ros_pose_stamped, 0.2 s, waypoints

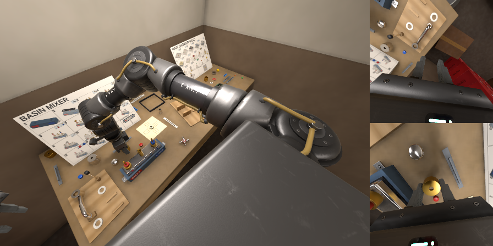R 532 3 47, 0 0 -100, 100 -7 0, 40. L 401 300 232, 0 0 -100, -57 82 0, 31. Base. Camera 108 -48 643, 47 -40 -79, -65 -76 0
right_pose: {position: {x: 0.5316, y: 0.0026, z: 0.0471}, orientation: {x: -0.732, y: -0.681, z: -0.001, w: 0.001}}
right_gripper: {position: 0.0398}
left_pose: {position: {x: 0.4012, y: 0.3002, z: 0.2321}, orientation: {x: -0.301, y: 0.953, z: 0.001, w: 0.002}}
left_gripper: {position: 0.0308}
base: {forward: 0.0000, left: 0.0000, turn_left: 0.000}

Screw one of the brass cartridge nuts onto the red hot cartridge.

right_pose: {position: {x: 0.5167, y: 0.0051, z: 0.0939}, orientation: {x: -0.654, y: -0.757, z: -0.001, w: 0.001}}
right_gripper: {position: 0.0301}
left_pose: {position: {x: 0.4005, y: 0.3003, z: 0.2326}, orientation: {x: -0.301, y: 0.953, z: 0.001, w: 0.003}}
